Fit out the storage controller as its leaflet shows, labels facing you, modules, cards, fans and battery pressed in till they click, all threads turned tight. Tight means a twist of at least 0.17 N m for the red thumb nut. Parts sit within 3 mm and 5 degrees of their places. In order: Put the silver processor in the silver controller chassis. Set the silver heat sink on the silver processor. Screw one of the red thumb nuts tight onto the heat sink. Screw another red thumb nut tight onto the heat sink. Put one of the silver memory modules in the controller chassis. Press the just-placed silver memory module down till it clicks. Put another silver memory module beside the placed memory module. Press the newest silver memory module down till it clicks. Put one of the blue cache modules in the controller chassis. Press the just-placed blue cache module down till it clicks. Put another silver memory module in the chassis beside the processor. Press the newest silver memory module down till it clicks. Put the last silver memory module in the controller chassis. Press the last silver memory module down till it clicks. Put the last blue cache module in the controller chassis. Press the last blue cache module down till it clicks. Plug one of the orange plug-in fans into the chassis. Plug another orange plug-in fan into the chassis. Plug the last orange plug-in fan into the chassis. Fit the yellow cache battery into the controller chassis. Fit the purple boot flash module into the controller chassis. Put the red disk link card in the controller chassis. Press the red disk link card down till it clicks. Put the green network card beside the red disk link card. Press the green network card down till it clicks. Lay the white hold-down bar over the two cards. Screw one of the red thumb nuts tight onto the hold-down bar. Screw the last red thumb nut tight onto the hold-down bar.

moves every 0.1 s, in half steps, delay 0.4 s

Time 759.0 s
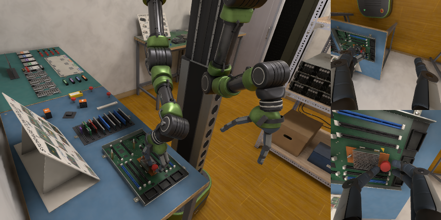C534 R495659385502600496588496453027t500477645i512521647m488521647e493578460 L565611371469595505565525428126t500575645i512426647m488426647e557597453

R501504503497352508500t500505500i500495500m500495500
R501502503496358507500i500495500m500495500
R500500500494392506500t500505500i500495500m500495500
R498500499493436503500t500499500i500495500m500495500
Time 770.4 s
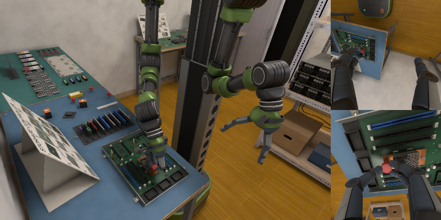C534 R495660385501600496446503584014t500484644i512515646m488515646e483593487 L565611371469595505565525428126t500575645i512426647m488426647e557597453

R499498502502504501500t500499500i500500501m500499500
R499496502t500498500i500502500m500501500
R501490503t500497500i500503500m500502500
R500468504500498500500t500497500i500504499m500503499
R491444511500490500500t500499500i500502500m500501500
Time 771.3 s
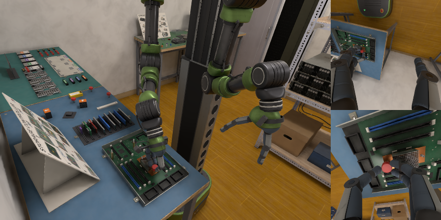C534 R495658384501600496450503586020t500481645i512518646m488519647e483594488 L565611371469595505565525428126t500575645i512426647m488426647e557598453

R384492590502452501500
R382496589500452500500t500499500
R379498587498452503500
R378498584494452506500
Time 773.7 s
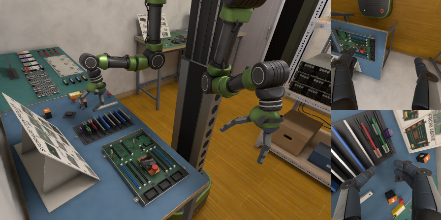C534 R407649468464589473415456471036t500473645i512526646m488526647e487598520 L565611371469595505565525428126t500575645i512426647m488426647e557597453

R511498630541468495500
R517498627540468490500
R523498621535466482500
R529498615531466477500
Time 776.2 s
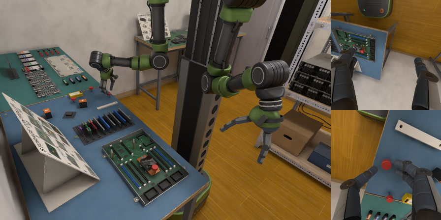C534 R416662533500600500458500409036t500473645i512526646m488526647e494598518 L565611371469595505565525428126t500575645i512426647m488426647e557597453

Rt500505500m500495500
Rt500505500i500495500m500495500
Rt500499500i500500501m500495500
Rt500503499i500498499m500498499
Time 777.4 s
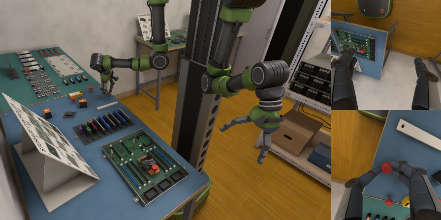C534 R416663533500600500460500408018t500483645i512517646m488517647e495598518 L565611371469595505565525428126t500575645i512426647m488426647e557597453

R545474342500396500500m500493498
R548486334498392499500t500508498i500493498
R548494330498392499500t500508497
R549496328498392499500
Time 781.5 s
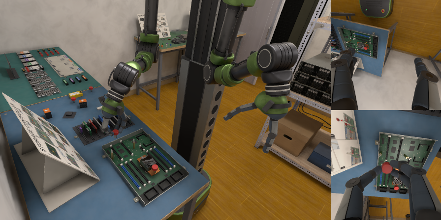C534 R453635406499600500562500578016t500484645i512517647m488517647e480585505 L565598371469595505565525428126t500575645i512426647m488426647e557585453

R605566488498474499500
R575572493498480499500t500506498m500492497
R544568497499486497500
R519548500
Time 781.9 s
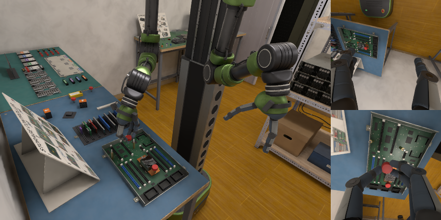C534 R468641404500600501552500585016t500484645i512517647m488517647e481585505 L565598371469595505565525428126t500575645i512426647m488426647e557585453

R506526502
hold
hold
hold
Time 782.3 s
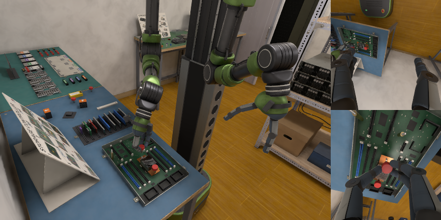C534 R480652403500600501543499591016t500483645i512517647m488516646e483585504 L565598371469595505565525428126t500575645i512426647m488426647e557585453

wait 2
R501502503
R500506500
R500512500
R500516500
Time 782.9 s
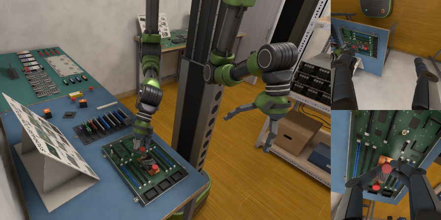C534 R480654402501600500542499591016t500483645i512517647m488516646e483585504 L565598371469595505565525428126t500575645i512426647m488426647e557585453

R501520503
R501520503
R500518504
R501514503
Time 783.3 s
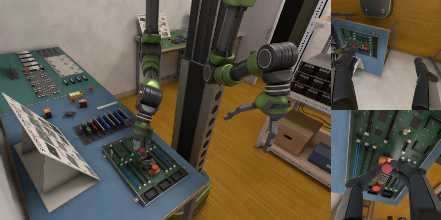C534 R480656402501600500542499591016t500483645i512517647m488516646e483585503 L565598371469595505565525428126t500575645i512426647m488426647e557585453

R501508503499498502500
R501504503499506502500
R500500504499542502500
R500500504499582502500t500508497m500494498
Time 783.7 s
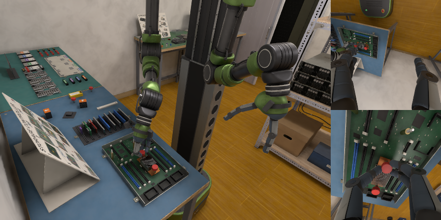C534 R480659402501600500542499591016t500483645i512517647m488516646e483585502 L565598371469595505565525428126t500575645i512426647m488426647e557585453

R500500504499618502500
R498500503499638502500
R498500503499646502500
R500500504499650502500
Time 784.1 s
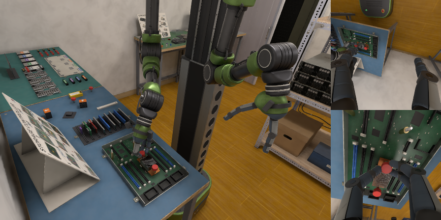C534 R480660402500600500551500586016t500482645i512516646m488515646e483585502 L565598371469595505565525428126t500575645i512426647m488426647e557585453

R500500504501650503500
R500500504502652501500
R501500506502652501500
R501498506502652501500
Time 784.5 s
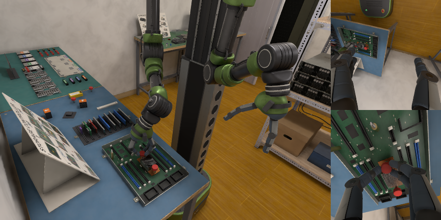C534 R480660402501600500596499529016t500482645i512515646m488515646e485583492 L565598371469595505565525428126t500575645i512426647m488426647e557585453

R502498504503650499500
R502498504503650499500
R502498504501650498500
R502500504501652498500
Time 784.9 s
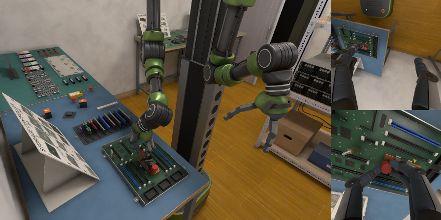C534 R480660403500600498585499448016t500482645i512515646m488515646e487577477 L565598371469595505565525428126t500575645i512426647m488426647e557585453

R502500504501652498500
R503498502502652497500
R503500502500652496500
R502500501499652497500
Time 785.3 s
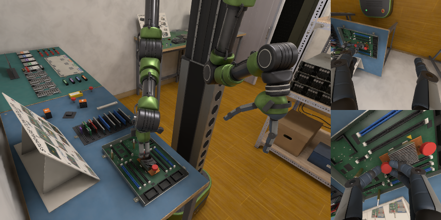C534 R480660403499600499519499402016t500482645i512515646m488515646e484571467 L565598371469595505565525428126t500575645i512426647m488426647e557585453

R502500501498652496500
R502498501498652496500
R503498499498652496500
R503498499498652496500i500496498m500496499
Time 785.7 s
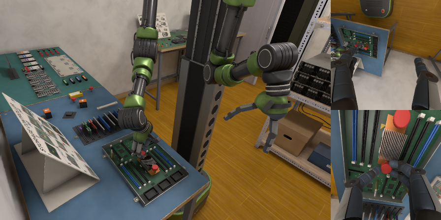C534 R480660403498600500440499420016t500482645i512515646m488515646e478572468 L565598371469595505565525428126t500575645i512426647m488426647e557585453

R500498500497652498500
R500498500497652498500
R500500500496652500500
R498500499496648500500
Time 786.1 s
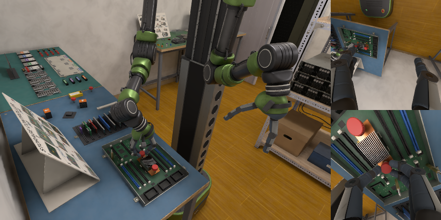C534 R481660403498600501400498490016t500482645i512516646m488515646e476578481 L565598371469595505565525428126t500575645i512426647m488426647e557585453

R500498500494614498500
R500498500494570498500
hold
hold
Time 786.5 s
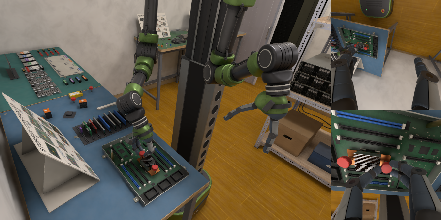C534 R481660402499600502426498568016t500483645i512516646m488516646e479583495 L565598371469595505565525428126t500575645i512426647m488426647e557585453

hold
hold
hold
hold
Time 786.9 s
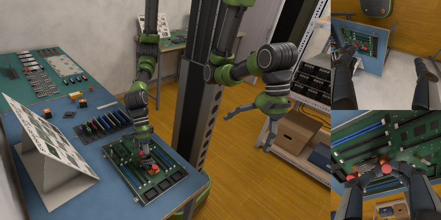C534 R481660402500600500458500591017t500483645i512517646m488516646e481585502 L565598371469595505565525428126t500575645i512426647m488426647e557585453

hold
hold
hold
hold
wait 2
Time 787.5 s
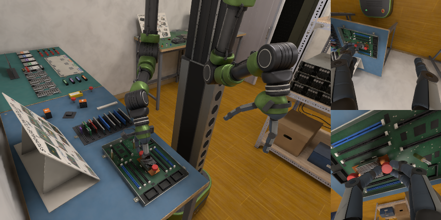C534 R481660402500600500459500591017t500483645i512517646m488516646e481585502 L565598371469595505565525428126t500575645i512426647m488426647e557585453

Rt500506499i500495499
R501496503500494500500t500502500i500498500m500498500
R501494503500458500500t500499500i500501500m500501500
R500494504502418501500t500498500i500502500m500502500
R501492503500382500500t500497499i500503499m500504499
R502492504500362500500m500503500
R503492502499354497500i500502500
R503492502499350497500
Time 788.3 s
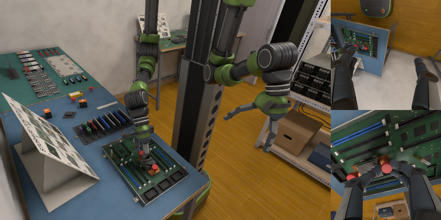C534 R481660402500600500454500589018t500482646i512517647m488516647e480585502 L565598371469595505565525428126t500575645i512426647m488426647e557585453

R502494501499350497500t500499500m500501500
R501496503501350498500i500501500m500501500
R500496504503350499500t500499501
R501496506503350499500m500501500
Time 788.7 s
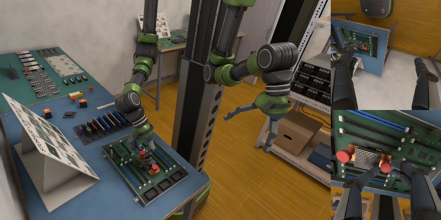C534 R481659403498600501408498539024t500479645i512520646m488520646e478583492 L565598371469595505565525428126t500575645i512426647m488426647e557585453

R501496506504350498500
R501496506503350499500t500499500
R500496504503350499500
R500498504504350500500
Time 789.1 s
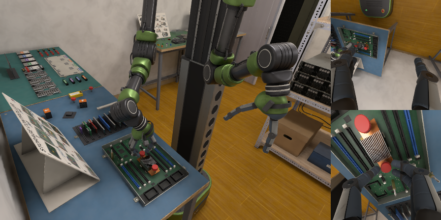C534 R480659403498600499409498458026t500478645i512521646m488521646e477577478 L565598371469595505565525428126t500575645i512426647m488426647e557585453

R501498503504350500500
R500498504503350502500
R500498504502350501500
R500498504502348501500
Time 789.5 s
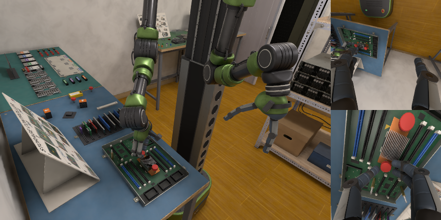C534 R480659403499600499471498404027t500477646i512521646m488521646e479572468 L565598371469595505565525428126t500575645i512426647m488426647e557585453

R498496503502348501500
R498496503501348503500
R498498503501350503500
R498502503501350503500
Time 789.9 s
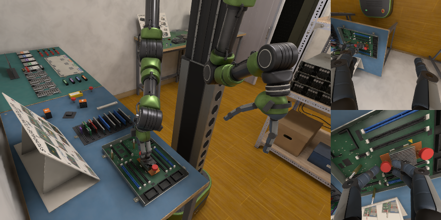C534 R480659403500600499551499414027t500477645i512521646m488521646e485573469 L565598371469595506565525428126t500575645i512426647m488426647e557585453

R499502502499350502500
R499504502499350502500t500502500i500498500m500498500
R499504502497352501500t500505500i500496500m500496500
R501504503497356501500
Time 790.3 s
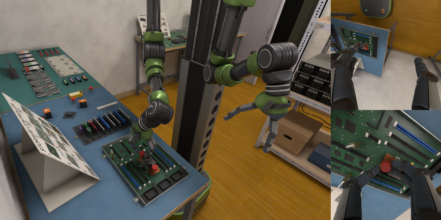C534 R480659402501600500598499481027t500477645i512521646m488521646e487579482 L565598371469595505565525428126t500575645i512426647m488426647e557585453

R500500500496388502500t500505500i500496500m500496500
R498498499494432501500t500499500i500496500m500496500
Ri500496500m500496500
Rt500503499i500499500m500499500
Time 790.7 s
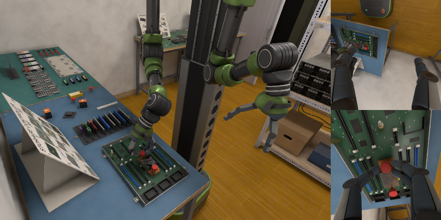C534 R480659402500600502580499560025t500479645i512520646m488520646e485583496 L565598371469595505565525428126t500575645i512426647m488426647e557585453

Rt500510497i500495498m500495498
Rt500515494i500490496m500490496
Rt500516494i500487495m500488495
hold
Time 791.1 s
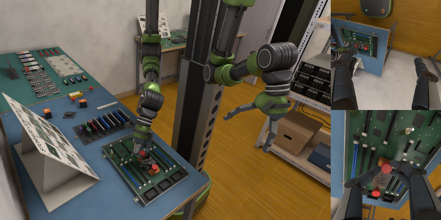C534 R480660402499600500542500591020t500480646i512517647m488517647e483585502 L565598371469595505565525428126t500575645i512426647m488426647e557585453

Ri500487495m500488495
R501500506500530500500
R501500506501570498500
R500502504501610498500
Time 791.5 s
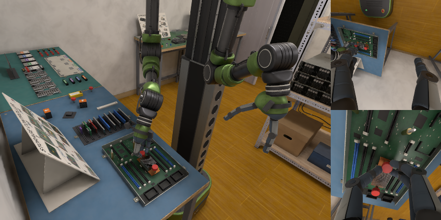C534 R480660402499600499541501591016t500484644i512517647m488516646e483585503 L565598371469595505565525428126t500575645i512426647m488426647e557585453

R500500504500634500500
R500500504501646503500
R501500506501650503500
R501500506501652503500
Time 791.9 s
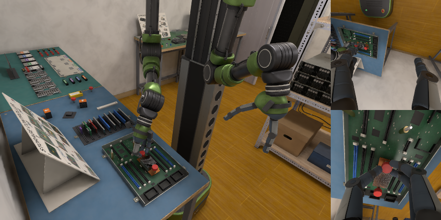C534 R480660402500600500553500585016t500484645i512516646m488516646e483585501 L565598371469595505565525428126t500575645i512426647m488426647e557585453

R501500506501652503500
R501500506501652503500
R502500504502652501500
R502500504502652501500
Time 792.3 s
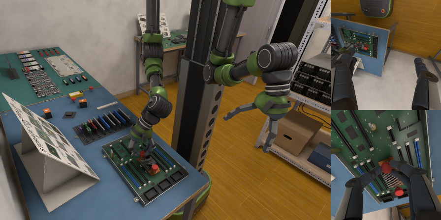C534 R480660402501600500597499525015t500484645i512516646m488515646e486582490 L565598371469595505565525428126t500575645i512426647m488426647e557585453

R502498504503652499500
R502498504501652498500
R503500502501652498500
R503500502501652498500
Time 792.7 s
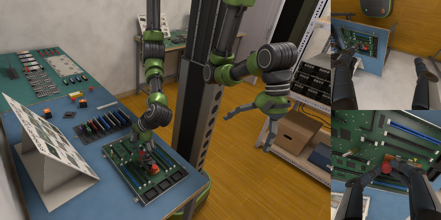C534 R480660403500600499583499445015t500483645i512516646m488515646e486576475 L565598371469595505565525428126t500575645i512426647m488426647e557585453

R503498502501652498500
R504498500501652498500
R503500499499652497500
R503500499499652497500
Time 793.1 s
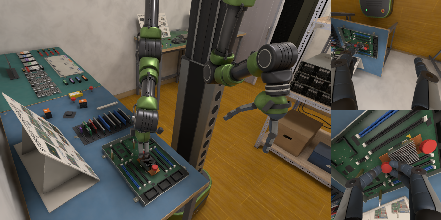C534 R480660403499600499515499401015t500483645i512516646m488515646e482571466 L565598371469595505565525428126t500575645i512426647m488426647e557585453

R503500499499652497500
R503498499498652499500
R501498498497652498500
R500498500497654498500
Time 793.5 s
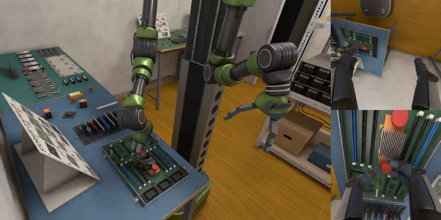C534 R481660403498600500437499422015t500483645i512516646m488515646e478573470 L565598371469595505565525428126t500575645i512426647m488426647e557585453

R500498500497654498500
R500500500497652498500
R497500501496648500500
R500498500496626500500
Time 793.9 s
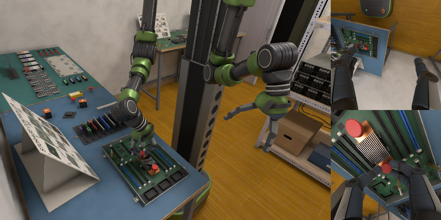C534 R481660403498600501400498494015t500483645i512516646m488515646e477579483 L565598371469595505565525428126t500575645i512426647m488426647e557585453

R500498500496584500500
hold
hold
hold
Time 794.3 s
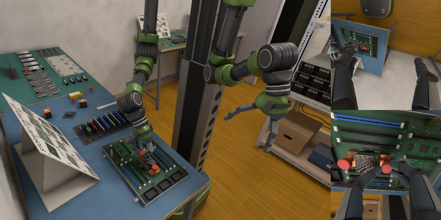C534 R481660402499600502429498570015t500484645i512516646m488515646e479584497 L565598371469595505565525428126t500575645i512426647m488426647e557585453

hold
hold
Rt500512495i500491497m500491497
R501496503500494500500t500505498i500496499m500497499
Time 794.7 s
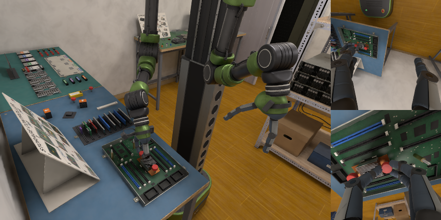C534 R481660402500600500459500591015t500484645i512516646m488516646e481585502 L565598371469595505565525428126t500575645i512426647m488426647e557585453

R500494504500458500500t500499500i500501500m500501500
R500492504500416500500t500498500i500502500m500502500
R501492503500382500500t500497500i500503500m500503500
R502492504501362498500m500503500
R502492504499354497500
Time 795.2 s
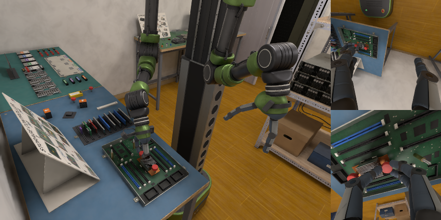C534 R481660402500600500459500591016t500484645i512517646m488516646e481585502 L565598371469595505565525428126t500575645i512426647m488426647e557585453

R503494502499350497500
R502494501499350497500
R502496501501350498500t500499500i500501500m500501500
R501496503503350499500t500498500
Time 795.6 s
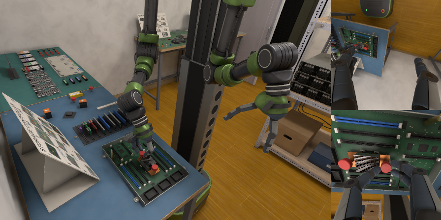C534 R480659403498600501418498557023t500480645i512519647m488519646e479583496 L565598371469595505565525428126t500575645i512426647m488426647e557585453

R501496506503350499500i500501500m500501500
R501496506503350499500t500499501i500501500
R501496506503350499500
R501496506503350499500m500501500
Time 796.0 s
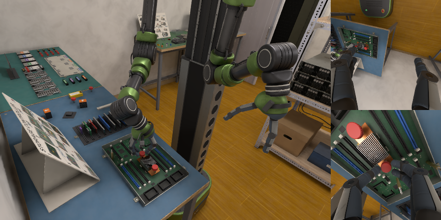C534 R480659403499600499403498477024t500480645i512520647m488520646e477579481 L565598371469595505565525428126t500575645i512426647m488426647e557585453

R500496504504350500500
R500498504504350500500
R500498504503350502500
R500498504502350501500
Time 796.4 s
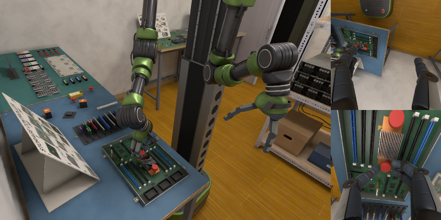C534 R480659403499600498452498412026t500478645i512521647m488521646e478573469 L565598371469595505565525428126t500575645i512426647m488426647e557585453

R498498503502350501500
R498498503502350501500
R498498503501348503500
R498498503501348503500
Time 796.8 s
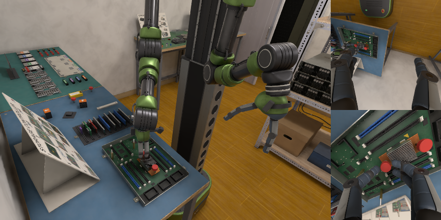C534 R480659403500600499532499405027t500478646i512521647m488521646e484572467 L565598371469595505565525428126t500575645i512426647m488426647e557585453

R498500503501348503500
R499502502501350503500
R499504502499350502500t500503500i500497500m500498500
R501504503497352501500t500506500i500495500m500496500
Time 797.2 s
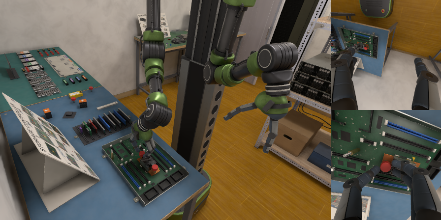C534 R480659402501600500592499461027t500478646i512521647m488521646e487577478 L565598371469595505565525428126t500575645i512426647m488426647e557585453

R501502503497356501500i500495500
R500500500494388501500t500501500i500495500m500496500
R500500500494432501500i500495500m500496500
Ri500499500m500496500
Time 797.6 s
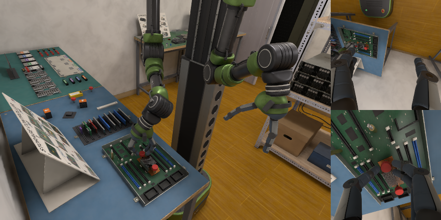C534 R480659402500600501591499542026t500478646i512521647m488521646e485583492 L565598371469595505565525428126t500575645i512426647m488426647e557585453

Rt500504499i500498499m500499500
Rt500510496i500493497m500495498
Rt500515494i500488495m500491496
Rt500512495i500490496m500492497
